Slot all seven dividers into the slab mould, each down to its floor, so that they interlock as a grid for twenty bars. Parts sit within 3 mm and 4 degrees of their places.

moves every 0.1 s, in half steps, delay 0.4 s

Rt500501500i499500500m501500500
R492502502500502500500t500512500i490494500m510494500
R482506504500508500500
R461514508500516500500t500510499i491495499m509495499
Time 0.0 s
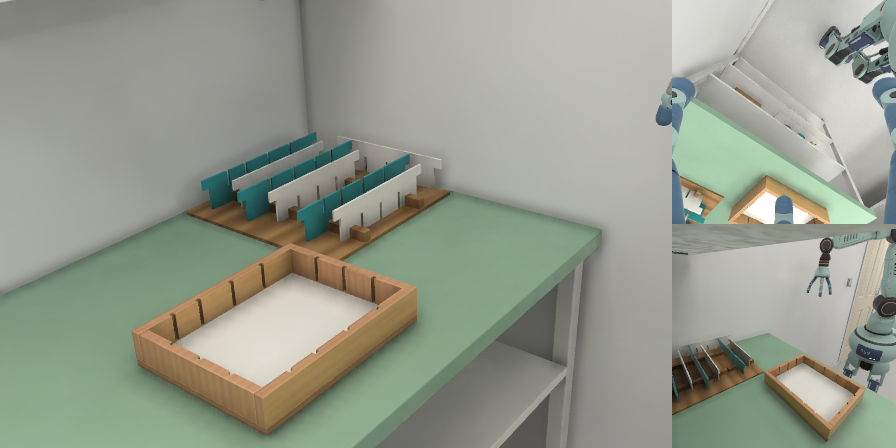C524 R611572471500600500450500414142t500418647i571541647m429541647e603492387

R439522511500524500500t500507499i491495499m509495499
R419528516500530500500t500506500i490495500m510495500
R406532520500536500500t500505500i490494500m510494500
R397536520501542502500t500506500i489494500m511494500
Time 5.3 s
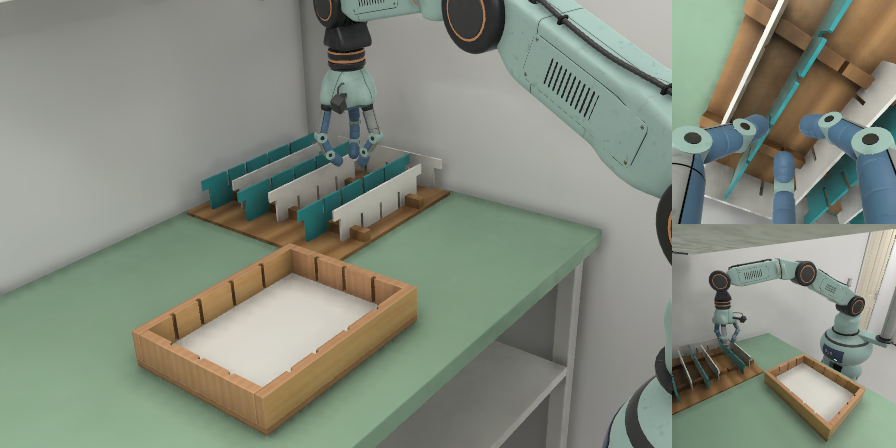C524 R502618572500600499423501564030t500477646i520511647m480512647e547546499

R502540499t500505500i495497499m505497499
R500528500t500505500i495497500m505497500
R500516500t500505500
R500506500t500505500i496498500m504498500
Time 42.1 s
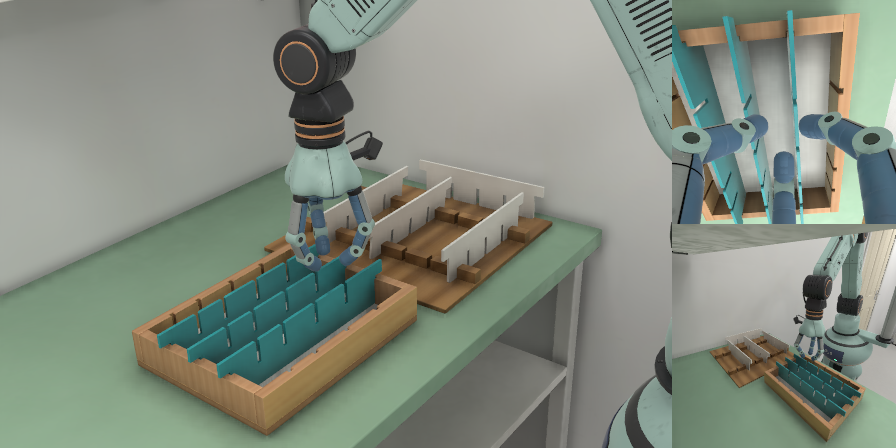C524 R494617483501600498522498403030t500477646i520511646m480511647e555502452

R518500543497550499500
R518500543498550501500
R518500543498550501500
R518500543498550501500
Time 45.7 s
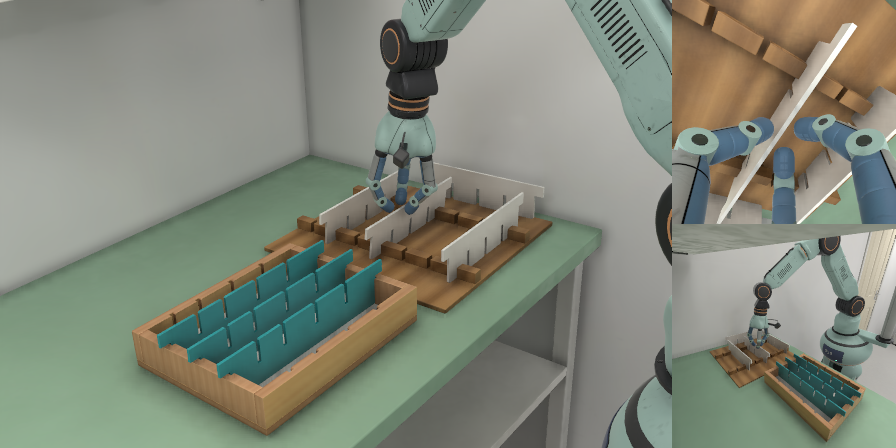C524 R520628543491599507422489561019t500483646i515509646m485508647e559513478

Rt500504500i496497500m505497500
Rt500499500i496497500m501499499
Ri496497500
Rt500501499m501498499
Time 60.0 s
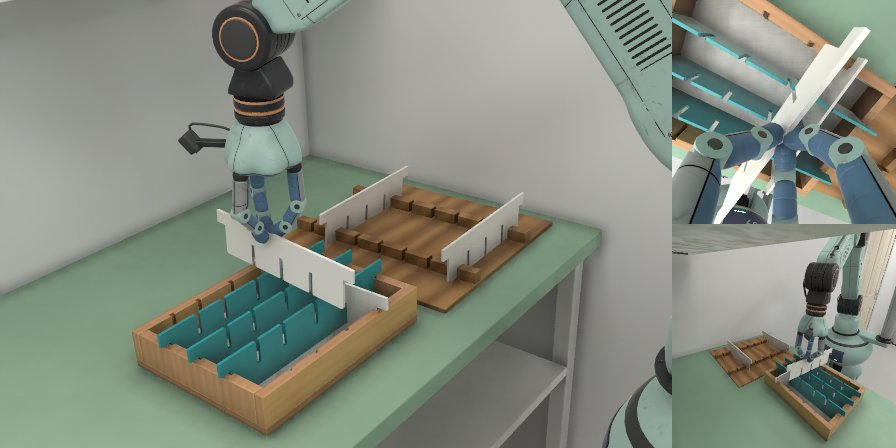C524 R475609484497600503563500578000t500491646i504505645m494505645e547507452

R501508502497492499500
R501510502
R502510499
R502514499
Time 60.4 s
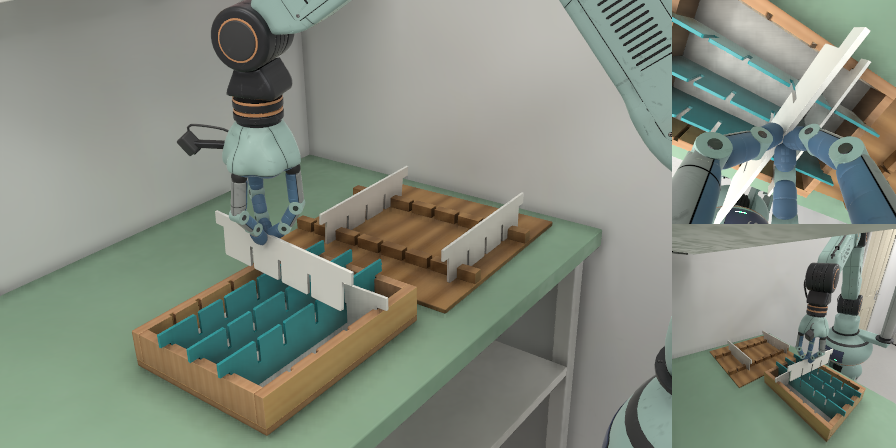C524 R475609484497600503563500578000t500491646i504505645m494505645e547507452

R500518500
R498522501
R500522500
R500518500
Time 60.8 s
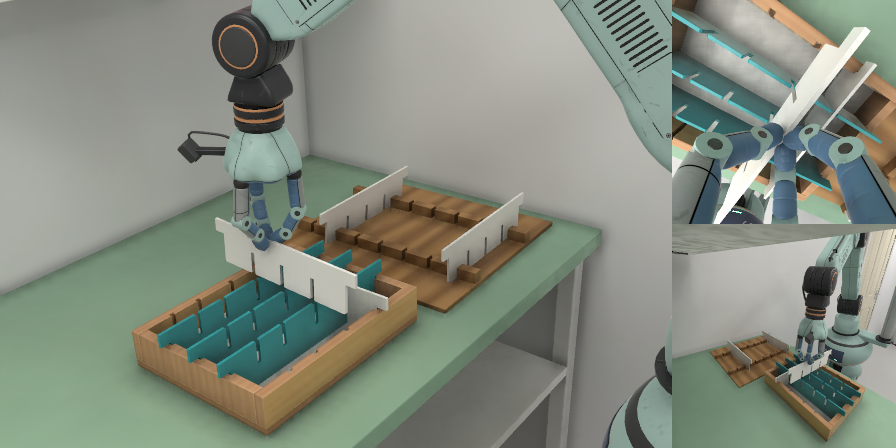C524 R475612484497600502560500580000t500491646i504505645m494505645e546507452

R500512500
R502508499
R503506497499500498500
R502506499499500496500
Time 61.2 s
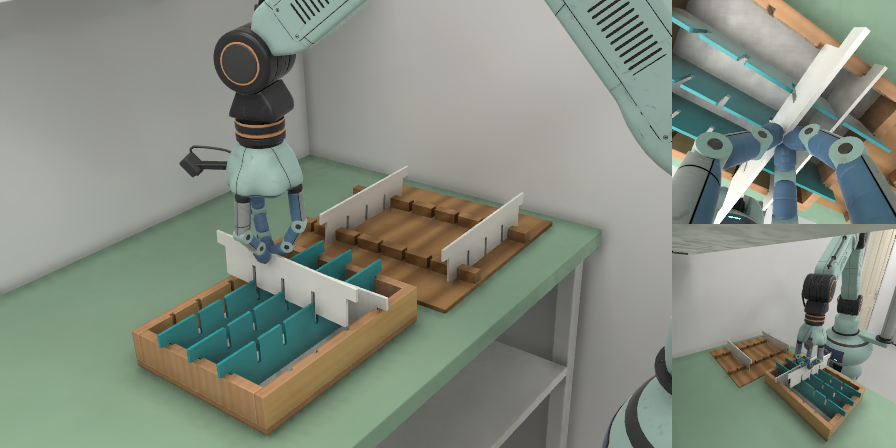C524 R475616484497600502560500580000t500491646i504505645m494505645e545509453

R498508501496500495500
R497510503
R497512503497500497500
R499516503
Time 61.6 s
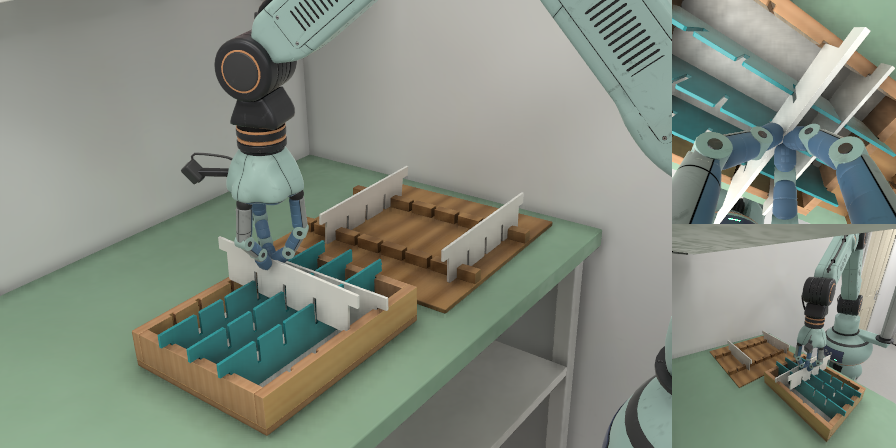C524 R475618483498600501560500580000t500491646i504505645m494505645e544509453

R498520501
R500524500
R500526500
R500522500
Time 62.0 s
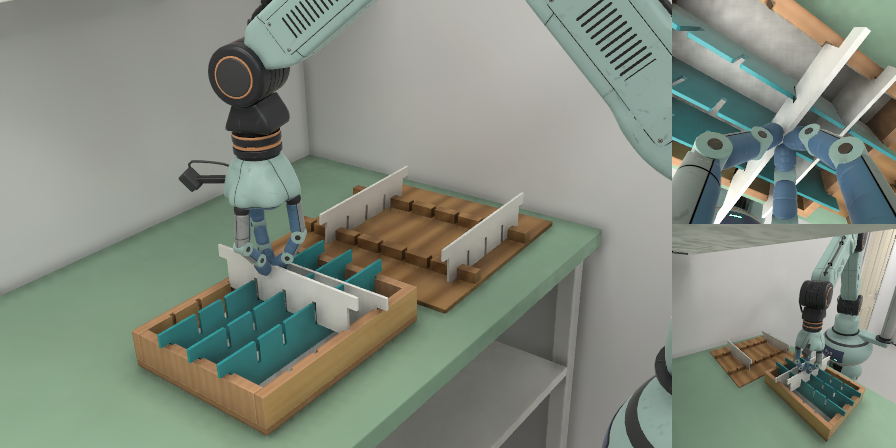C524 R475621484501600499560500580000t500491646i504505645m494505645e541512455

R500518500
R500512500
R500506500
hold
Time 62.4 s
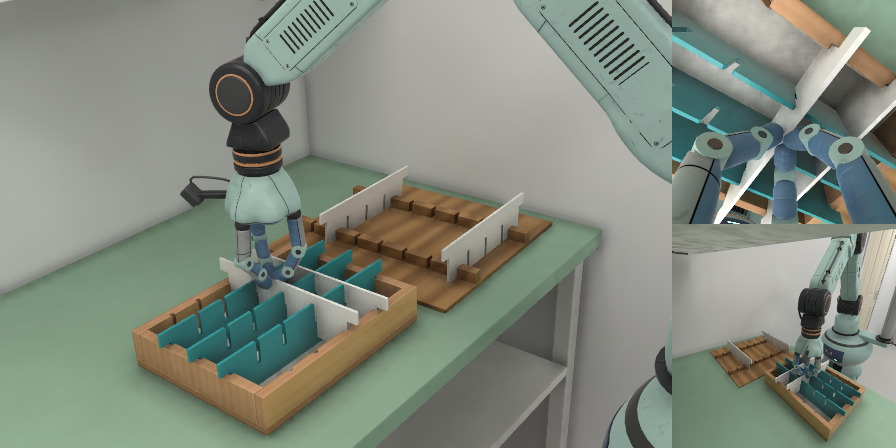C524 R475626484501600499560500580000t500491646i504505645m494505645e539514456

hold
Rt500515492i483489487m516490488
Rt500501500i499500500m501500500
Rt500498500i502501500m498501500
Rt500496500i503502500m497502500
Rt500490500i510505500m491504500
Rt500487500i512505501m490505501
Rt500491500i515505501m491504501
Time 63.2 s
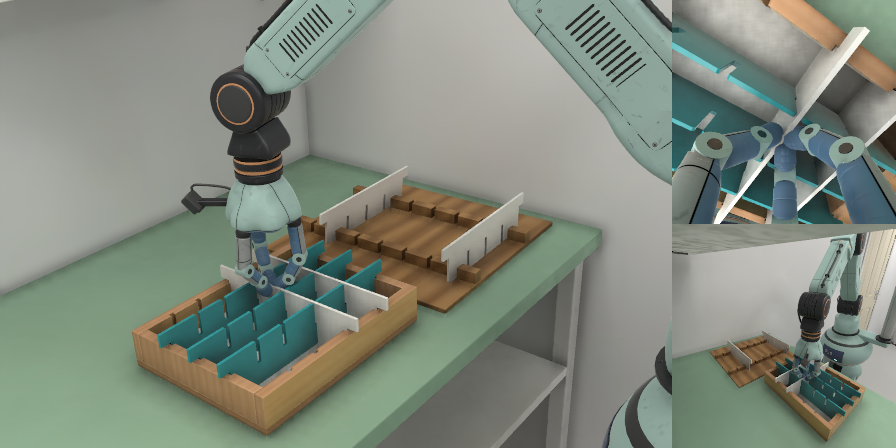C524 R475628484501600499560500580001t500490646i504505646m494505645e538515456

Rt500497500i515505502m491504502
Ri516505503m490503503
Ri517504504m489503503
R501500502i517504504m489503503
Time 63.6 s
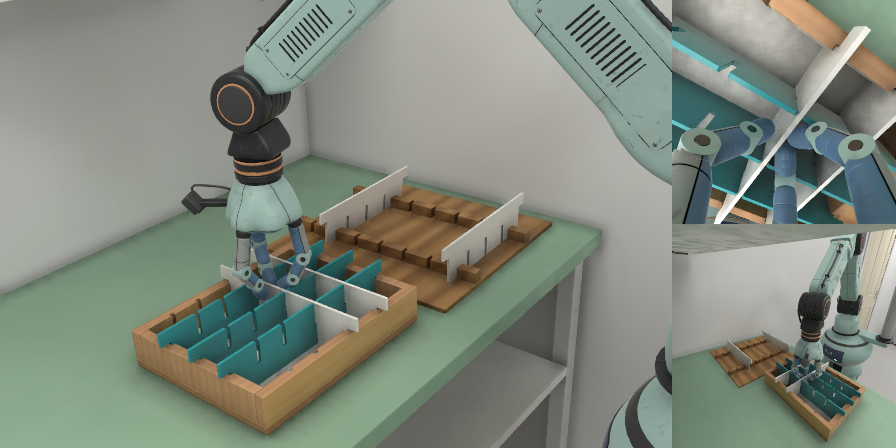C524 R475628484501600499560500580015t500480647i509508644m488508644e538515456

R501492502i518504505m488503504
R499480503i517504505m488503504
R500468506500502500500i515504505
R505460515500510500500m495501501
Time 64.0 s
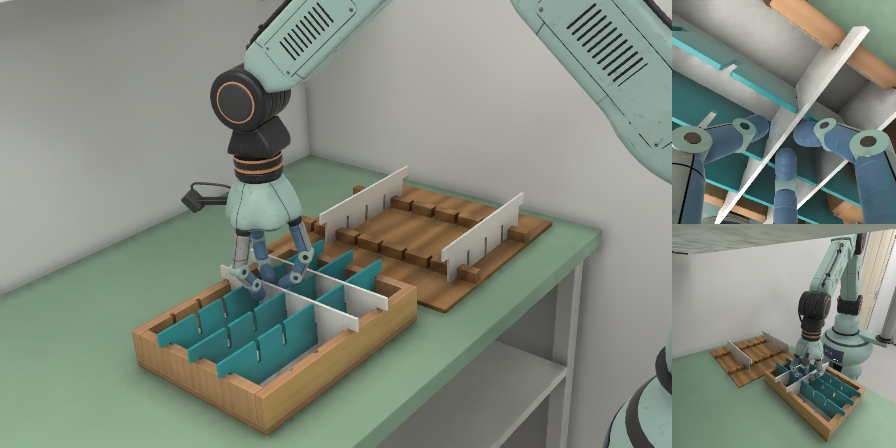C524 R475627484501600499560500580022t500477647i513510643m486510645e538514456

R512466530498518501500i496499500m504499499
R517476547498528501500i489497498m506498498
R523486564499540503500i489497498
R528494575499546503500m503499499
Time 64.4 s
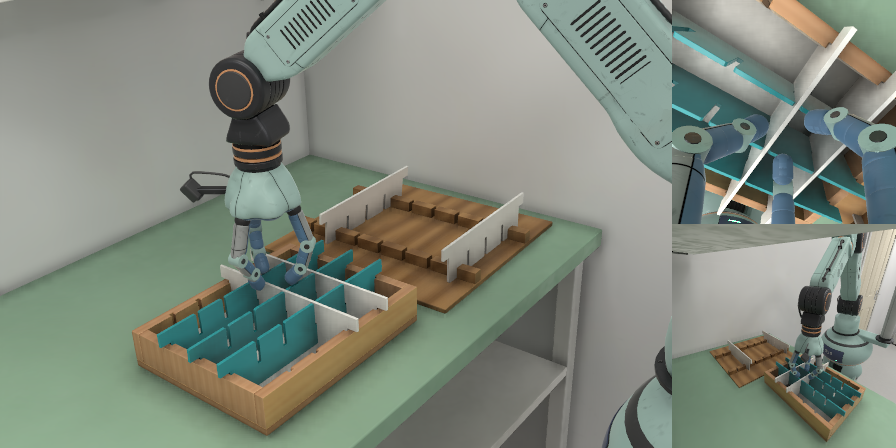C524 R475623484501600499561500579039t500477647i528513648m475513648e540513455

R532498580499550503500i497499499
R533498582501552502500
R533498582501552502500
R530500581501550502500
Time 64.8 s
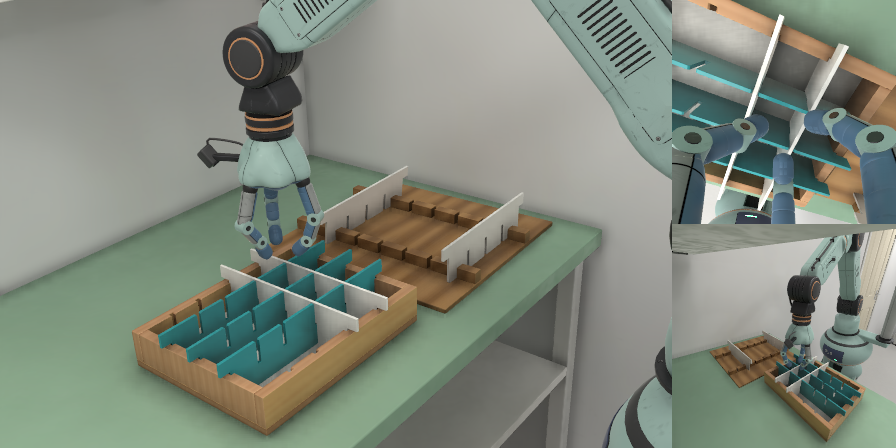C524 R479617494500600498576502565033t500477647i523512648m478512647e544511458

R531500583501550502500
R532498580501550504500
R532500580501550504500
R530500581503550501500
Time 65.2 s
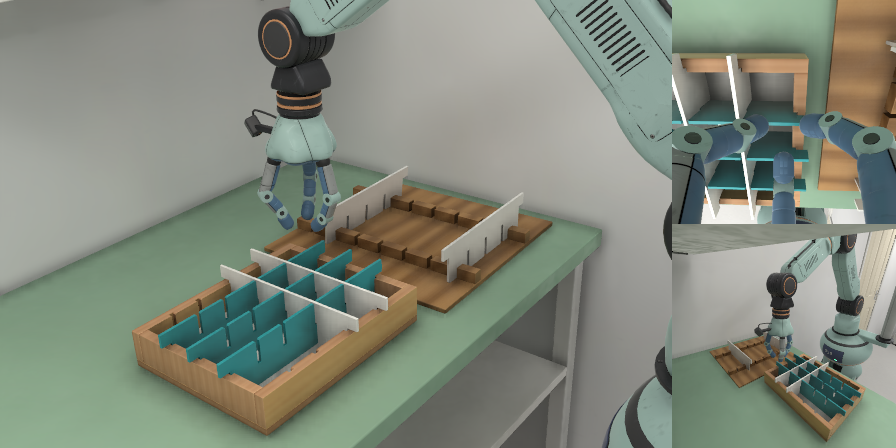C524 R486617512497600498595504530030t500477647i520511647m480511647e547513465

R530500581503550501500
R531502578503550501500
R530506572503546501500
R525512563503540501500
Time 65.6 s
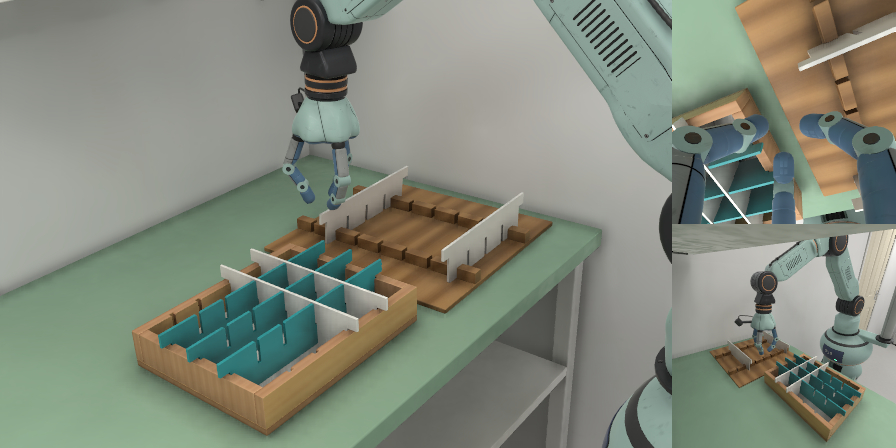C524 R493616530494600499599506492030t500477647i520511647m480511647e549516473

R519518553503532501500
R515518539503524501500
R509514522503514501500
R504508511503508501500
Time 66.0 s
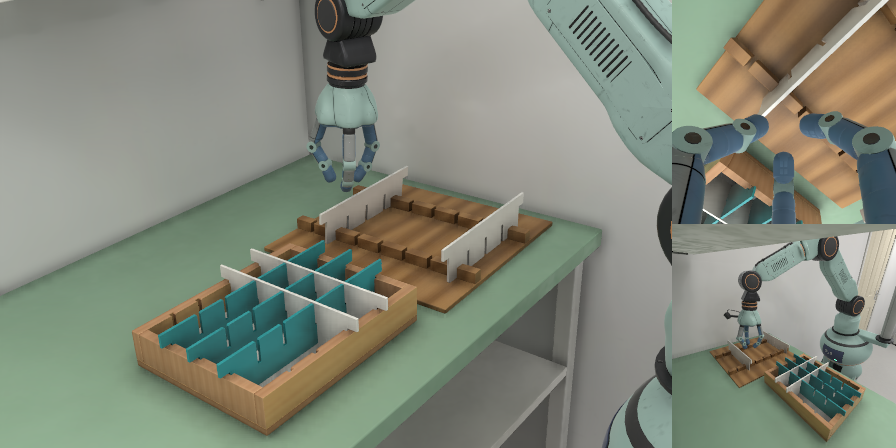C524 R500617547493600503589507456030t500477647i520511647m480511647e551520481

R501504504
hold
hold
R504516501t500505500i495498500m504498500
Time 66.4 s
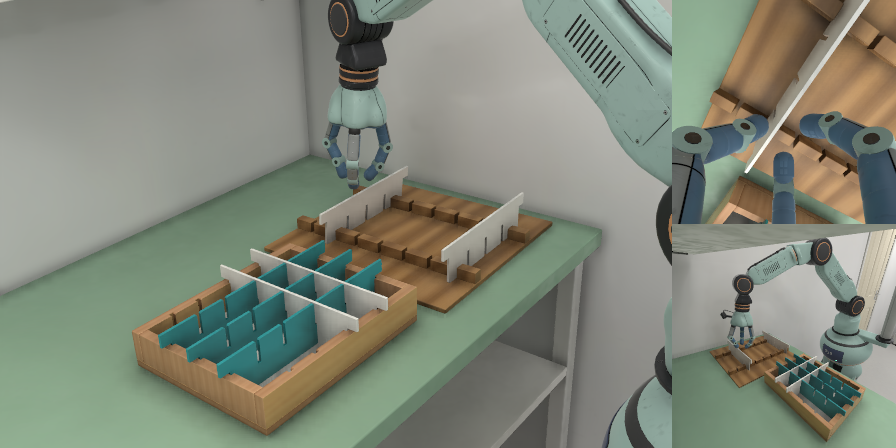C524 R503620556493600505579509440030t500477647i520511647m480511647e551524486

R507532502499500498500
R505536503t500505500i495498500m504498500
R501528502t500505500i495497500m505498500
R500520500t500505500i496497500m504498500
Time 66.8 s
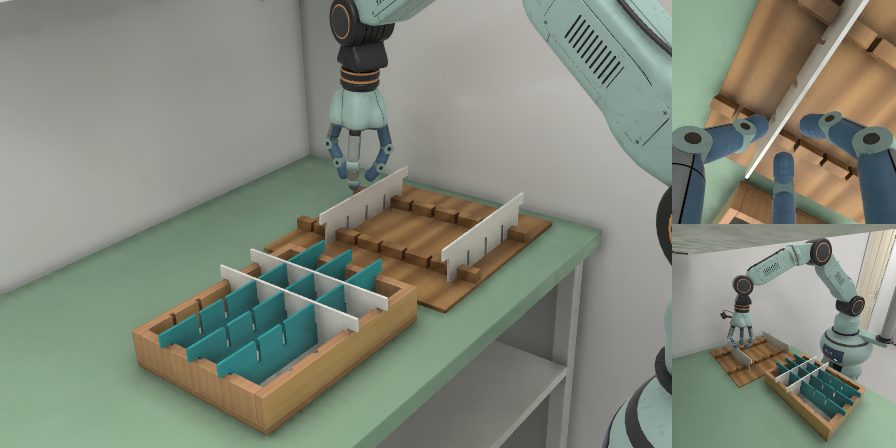C524 R504621557493600506578509439030t500477647i520511647m480511647e551525486

R500512500t500505500i496497500m504497500
Rt500505500i495497500m505497500
Rt500505500i495497500
Rt500500499i495497500m505497500
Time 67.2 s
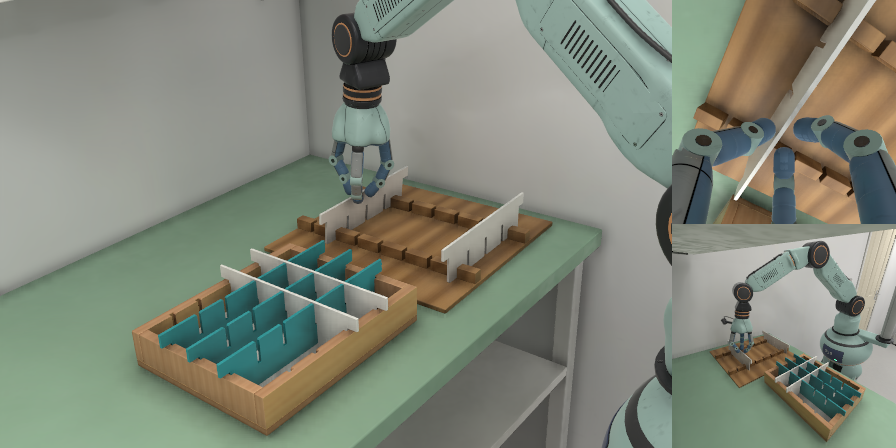C524 R505628557494600506579508439017t500484647i514508647m485509647e550527488

Rt500499499i494496499m505497499
Rt500503499i498498499m502499499
Rt500515494i486491490m513492491
Rt500525486i475485478m525485479
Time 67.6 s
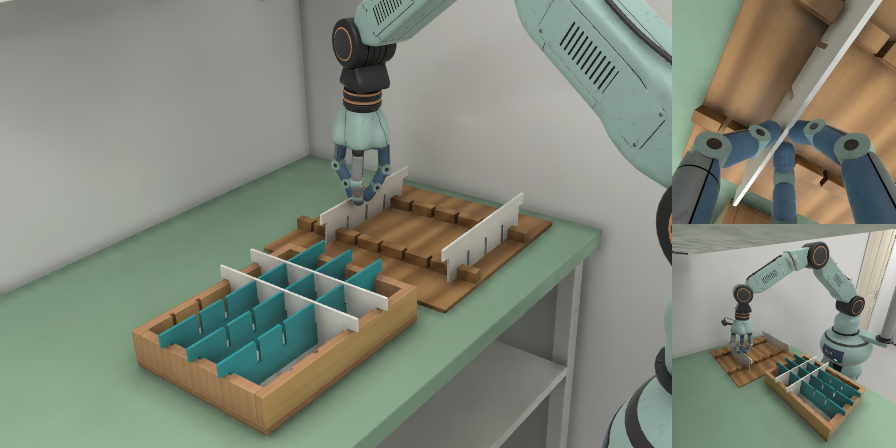C524 R504629557494600506579508439007t500489647i509506647m490506647e550528488

Rt500530480i468480468m531481470
R499492498
R501482497i470481470
R502466499
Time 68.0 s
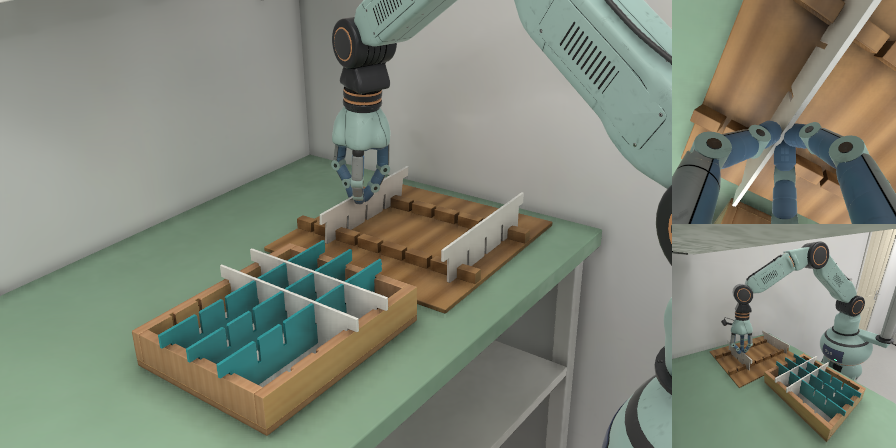C524 R505629557494600506579508439001t500490647i505505646m493505646e550528488

R500452500
R498442494500498500500
R495438485500492500500
R490446468500484500500
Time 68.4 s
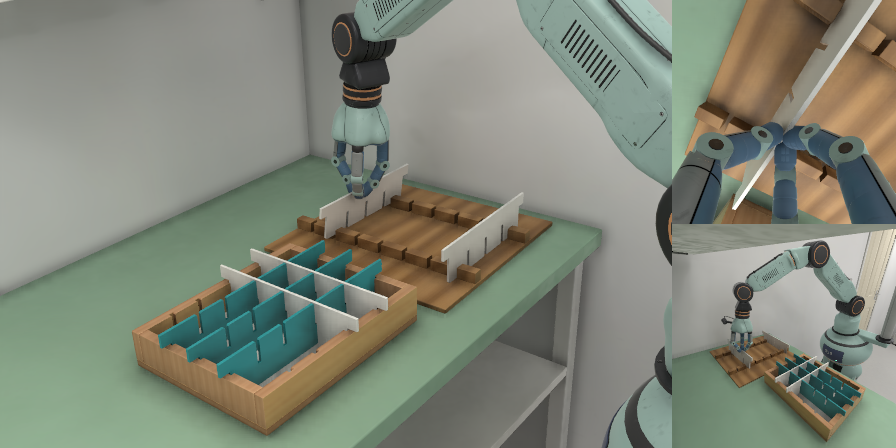C524 R505626557494600506579509439000t500491646i504505645m495505645e550527488

R483456449497474499500
R477468428497464499500
R471480411497458499500
R469490403497454497500
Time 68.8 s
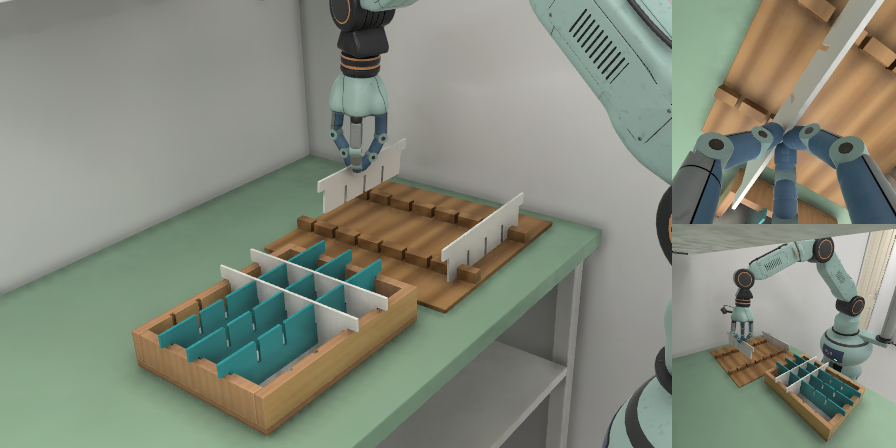C524 R504614554493600506581509442000t500491646i504505645m495505645e552522484

R468494401497452497500
R468498399497450497500
R469498398497450497500
R469498398497452497500
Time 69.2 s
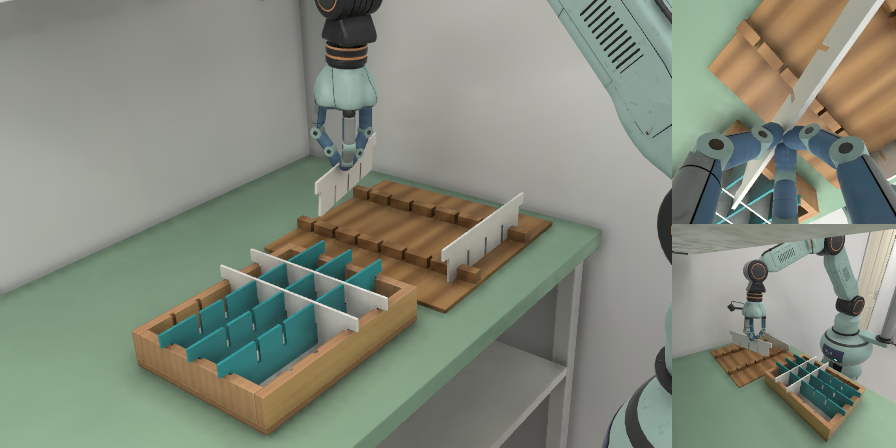C524 R498608537493600503594507467000t500491646i504505645m495505645e553514475

R468498399497452497500
R468500399497452497500
R467500397497450497500
R467500397499450498500
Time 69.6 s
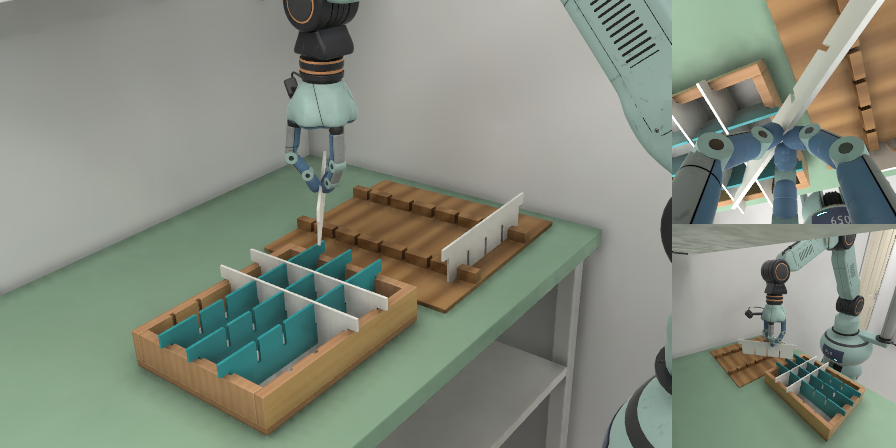C524 R491607515496600499600504505000t500491646i504505645m495505645e552509465

R467498397499450498500
R471500402499454496500
R471504411499458496500
R477506428497466499500
